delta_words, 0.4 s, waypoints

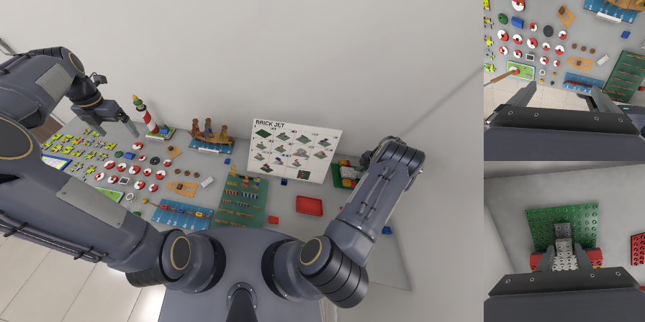R 625 744 434, 0 100 1, -19 0 -98, 40. L -428 408 396, 0 100 0, 100 0 -6, 110. Base. Camera 806, 0 83 56, 100 0 0

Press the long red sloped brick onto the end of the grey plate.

R left 52 up 28 near 25 ccw 1 open 6 L right 0 B500500500
